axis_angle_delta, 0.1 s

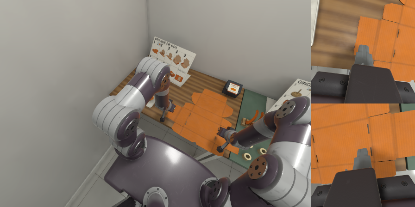R 418 -198 120, 49 8 -87, 1 -100 -9, 0. L 417 160 127, 50 -5 -86, -1 -100 6, 0. Base. Camera 1 36 840, 46 27 -84, 50 -87 0

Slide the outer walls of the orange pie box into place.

right position: 2.3 -1.5 -2.7; rotation: 0.86 0.51 0.00 7.1
left position: 1.9 -3.1 -2.2; rotation: -0.84 0.52 -0.19 5.3
base: 0.0 0.0 0.0
